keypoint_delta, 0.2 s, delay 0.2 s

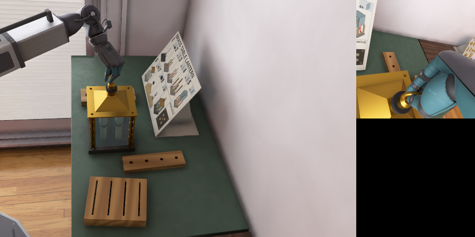R -120 811 1073, 0 100 -2, 82 -1 -58, 0, tips 13 40 122, 22 49 119, 4 48 123, -13 58 119, -28 50 106. Base. Camera 1906, 10 67 73, 99 -15 0

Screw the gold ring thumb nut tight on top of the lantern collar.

R504494499500501508496501503t513538476i498487494m502482489r500494498l500500500
